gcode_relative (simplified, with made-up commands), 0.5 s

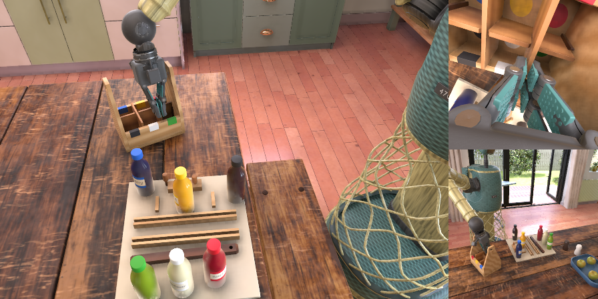R 810 -395 102, -2 26 -96, -100 -8 0, 4. Camera 941 412 741, -27 -65 -71, -92 39 0

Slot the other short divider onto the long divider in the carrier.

G91 G1 X0.1 Y-0.2 Z-14.6 A0.0 B0.0 C0.0 S0.0
